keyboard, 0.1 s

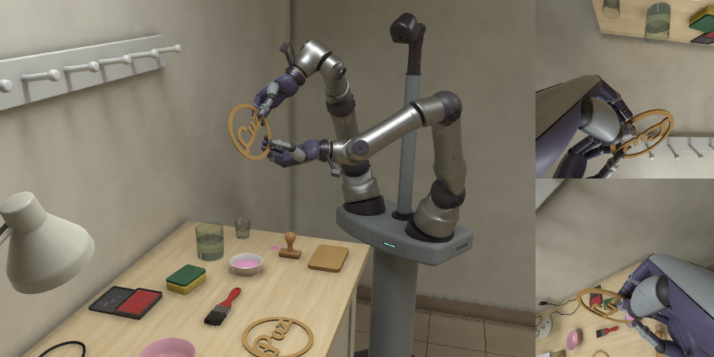R -30 332 1526, -34 47 -82, -67 49 56, 0, tips 16 44 136, 23 58 138, 6 60 138, -13 62 133. L -2 417 1505, -76 -51 -40, 65 -57 -50, 10, tips 17 -37 137, 24 -64 139, 5 -63 138, -13 -60 134. Camera 732, 0 32 95, 100 1 0

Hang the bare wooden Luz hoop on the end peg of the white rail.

R> thumb 0 -1 0 index 0 1 0 L> z9 index 0 0 -1
